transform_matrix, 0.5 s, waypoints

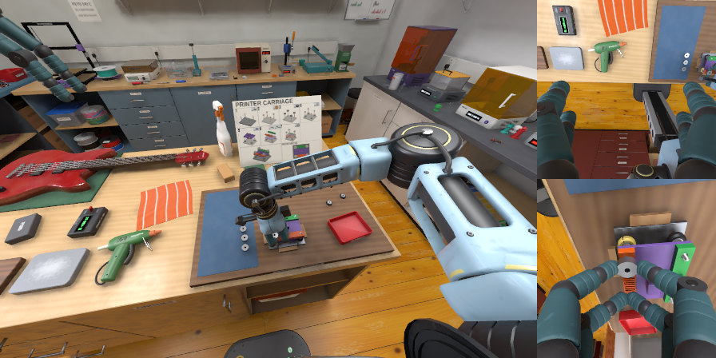R 385 -92 954, -2 -29 -96, 100 -9 0, 14, tips 19 -14 131, 19 16 131, -19 7 127, -19 -5 127. L 476 304 1351, 0 0 -100, 0 -100 0, 112, tips 19 66 131, 19 -66 131, -19 -66 131, -19 66 131. Base. Head -10 45. Camera 134 -13 1448, 69 -12 -71, -17 -98 0
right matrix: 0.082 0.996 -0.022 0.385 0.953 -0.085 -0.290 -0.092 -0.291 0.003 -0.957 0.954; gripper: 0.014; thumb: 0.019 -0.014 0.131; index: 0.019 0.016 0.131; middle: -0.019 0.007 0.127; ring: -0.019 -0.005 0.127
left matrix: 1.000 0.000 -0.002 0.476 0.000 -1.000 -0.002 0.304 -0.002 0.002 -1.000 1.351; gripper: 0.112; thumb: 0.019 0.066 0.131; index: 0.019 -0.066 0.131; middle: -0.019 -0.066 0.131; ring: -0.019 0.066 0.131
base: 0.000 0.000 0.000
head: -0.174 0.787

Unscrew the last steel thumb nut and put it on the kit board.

right matrix: -0.891 0.364 0.271 0.401 0.347 0.931 -0.110 -0.083 -0.293 -0.004 -0.956 0.954; gripper: 0.000; thumb: 0.019 0.000 0.124; index: 0.019 -0.005 0.121; middle: -0.019 -0.003 0.123; ring: -0.019 0.004 0.122
left matrix: 1.000 0.000 -0.001 0.476 0.000 -1.000 -0.001 0.304 -0.001 0.001 -1.000 1.351
